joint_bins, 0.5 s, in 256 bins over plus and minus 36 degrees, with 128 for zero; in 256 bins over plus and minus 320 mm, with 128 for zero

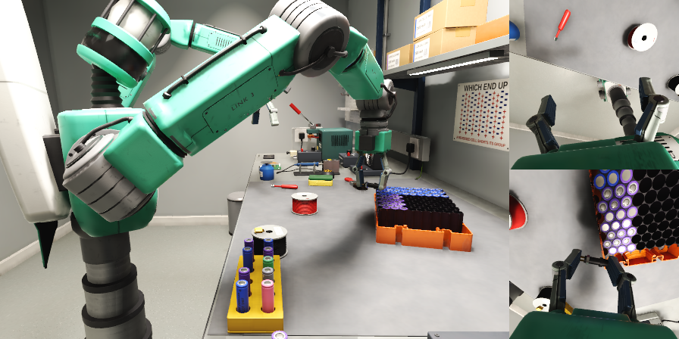R joints 129 15 34 72 -37 -70 6, 617 -233 123, 0 0 -100, 36 -93 0, 43. L joints 155 -5 16 81 -2 -73 18, 524 145 260, 0 0 -100, 0 -100 0, 116. Torso joints 241. Base. Camera 1 -796 328, 44 87 -20, 89 -46 -3

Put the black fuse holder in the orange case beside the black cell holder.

117 149 129 116 113 122 49 86 128 128 128 128 128 128 128 255 128 128 128 128
